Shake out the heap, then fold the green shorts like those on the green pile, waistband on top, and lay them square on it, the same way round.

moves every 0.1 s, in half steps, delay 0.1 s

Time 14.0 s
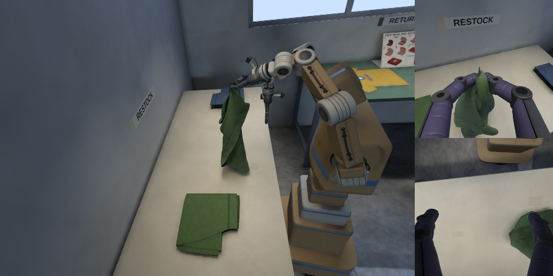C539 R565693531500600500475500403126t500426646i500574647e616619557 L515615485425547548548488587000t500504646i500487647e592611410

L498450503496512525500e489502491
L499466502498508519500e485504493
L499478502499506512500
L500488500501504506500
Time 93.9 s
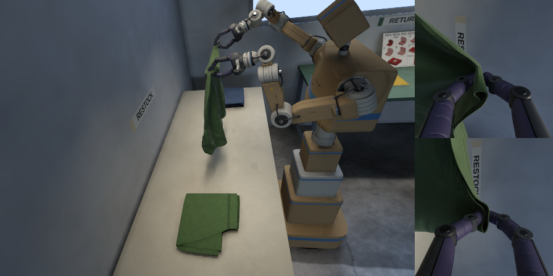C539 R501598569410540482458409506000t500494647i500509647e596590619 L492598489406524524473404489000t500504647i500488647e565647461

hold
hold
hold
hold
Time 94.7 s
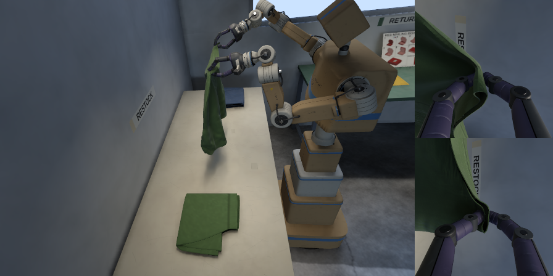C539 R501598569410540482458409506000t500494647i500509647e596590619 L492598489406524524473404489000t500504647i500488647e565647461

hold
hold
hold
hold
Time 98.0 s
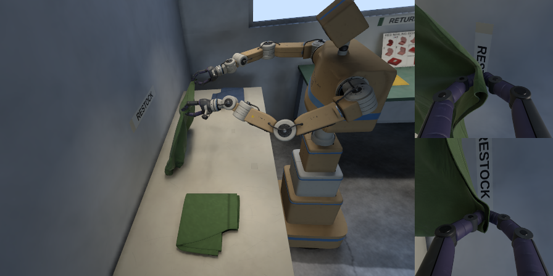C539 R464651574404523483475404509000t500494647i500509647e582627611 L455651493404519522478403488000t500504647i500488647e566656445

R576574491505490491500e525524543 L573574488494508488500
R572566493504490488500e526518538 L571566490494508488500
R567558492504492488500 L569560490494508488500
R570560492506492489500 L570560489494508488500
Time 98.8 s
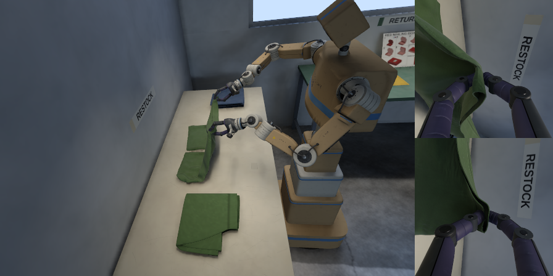C539 R495683570412539474460408498000t500494647i500509647e594637629 L486682489412537531461408500000t500504647i500488648e584679428

R570560492506490489500e519516515 L571562490493508489500
R573562491507490488500e520522513 L571564490493510489500
R573562491506490489500e519520512 L571562490493510489500
R570562492507490491500e517522508 L570562492491508488500
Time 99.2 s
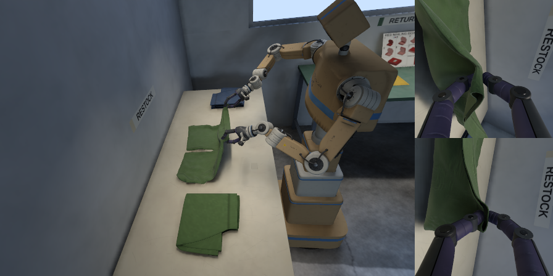C539 R510697568418548470453412491000t500494647i500509647e599641633 L501697487418545534454411507000t500504647i500488648e595685421

R570562492507490491500e517520508 L570562492491508488500
R572562493506490489500e517518508 L570562492493510489500
R572562493506490489500 L571564490493510489500
R570560492507492491500 L570562492493508489500e543508481
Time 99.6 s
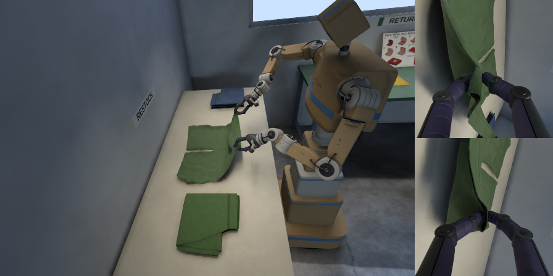C539 R526711567424555466447417483000t500494647i500509647e603645635 L516711486424554537448416515000t500504647i500488648e604687414

R569562490507492491500 L569562490492508491500e541506484
R571564490507490491500 L570564492490510490500e539504482
R570560492507490491500 L570562492491510488500
R570562492507490491500 L573562491493508489500
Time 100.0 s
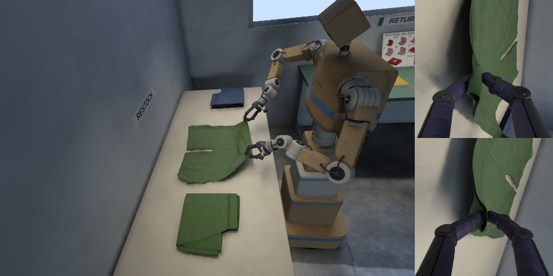C539 R541725565430562465443422475000t500494647i500509647e607651636 L531725484431562538443422524000t500504647i500488648e614689410

R570562492507490491500 L571562490493508489500
R570554492507490491500 L570554492491510488500
R567540492507490491500e505514497 L567540492490510490500
R562526493507490491500 L563528494492510491500
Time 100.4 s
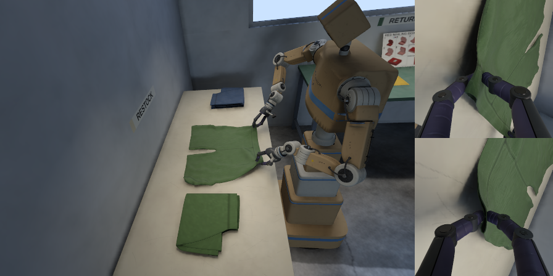C539 R556738563438569463440428466000t500494647i500509647e611657635 L546738482439569538439428532000t500503647i500488648e622688406

R555514492507490491500 L555516495492510491500
R548508494506492492500 L546508493493506492500
R539506495 L539504495
R528502497 L531502496
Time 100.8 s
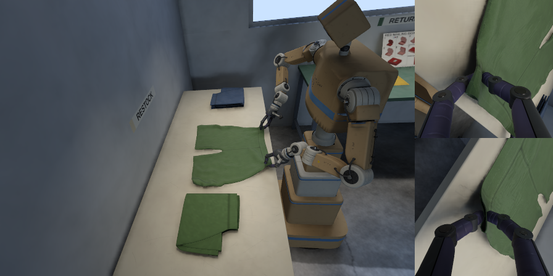C539 R567742562444574463438433459000t500494647i500509647e612658636 L558742481445574538437433539000t500503647i500488648e626687402

R521498496 L520500498
R514498498 L511498499
L506498499
hold
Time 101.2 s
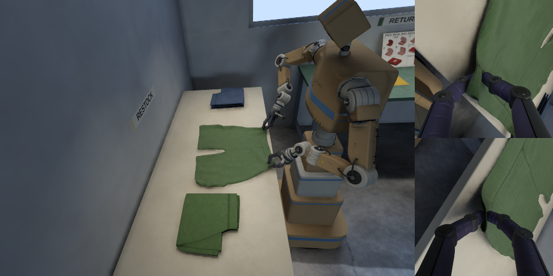C539 R571743561444574463438433459000t500494647i500509647e614659636 L561742481445574538437433539000t500503647i500488648e629687402

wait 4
L502498501
hold
hold
hold
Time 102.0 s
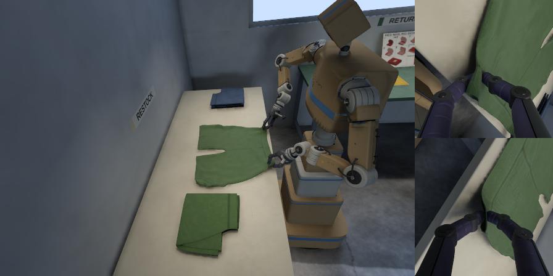C539 R571743562444574463438433459000t500494647i500509647e614659636 L561743481445574538436433539000t500503647i500488648e629687402

Lt500473481i500541472
Lt500491492i500522487
L503496500t500512498i500499497
L503494500t500517500i500490500
Lt500518501i500487501
L500496500t500510501i500490501
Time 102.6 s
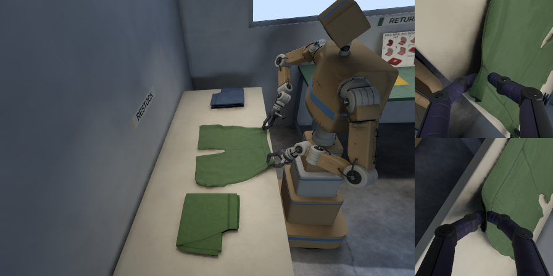C539 R571743561444574463438433459000t500494647i500509647e614659636 L561742481445575538437433539016t500517646i500485646e629687402

L500494500t500502500i500496500
hold
L503496500i500501500
L506496499
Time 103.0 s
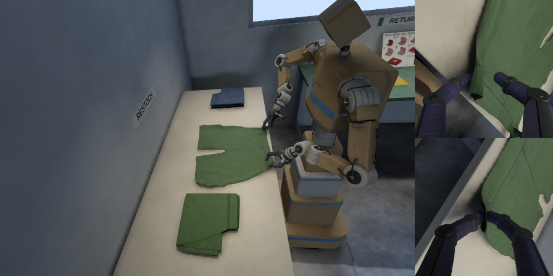C539 R571743561444574463438433459000t500494647i500509647e614659636 L561742481445575538437433539028t500522646i500478647e629687402

L510496500
L515494497
L526494493
L535494487
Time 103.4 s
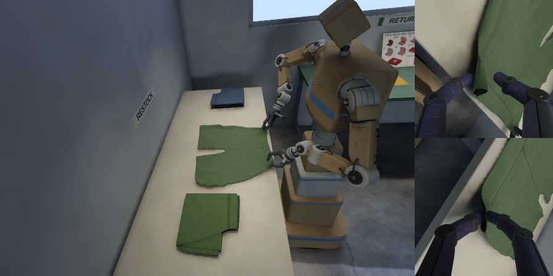C539 R571743562444574463438433459000t500494647i500509647e614659636 L563741480445575538436433539027t500522646i500479646e630687401

L538492484
L532488479t500506500i500494500
L514478476496502499500i500493500
L498468470491502498500
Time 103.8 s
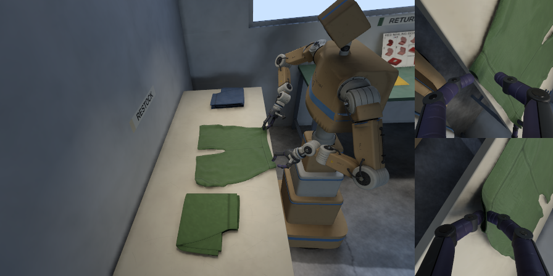C539 R571743562444574463438433459000t500494647i500509647e614659636 L570739477445575538436434540032t500525646i500476647e635684397

L483456466488502499500
L476448463488502499500
L469450465484506500500
L462454470481510505500
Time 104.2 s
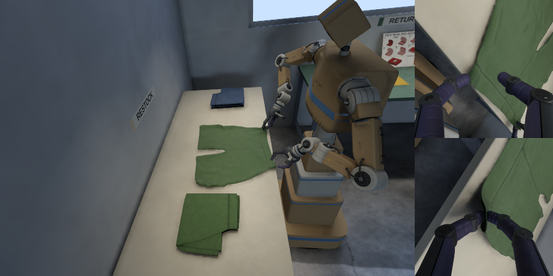C539 R571743561444574463438433459000t500494647i500509647e614659636 L566730469447578532437438546039t500528646i500472647e628678390

L447460476478512508500
L434464481477512507500
L422466482477512507500
L411464481474512507500
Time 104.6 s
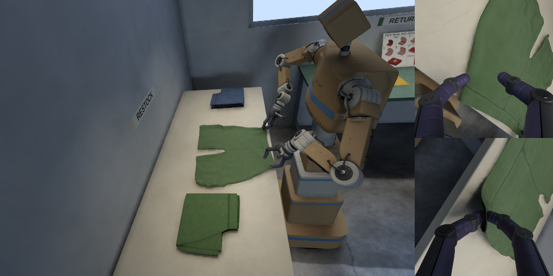C539 R571743561444574463438433459000t500494647i500509647e614659636 L553721465444579524446443561040t500528646i500472647e606670390

L411460486474512507500e407460541
L418456491475514509500e416442533
L428452492474514507500e423434531
L437446493472514506500e427432534
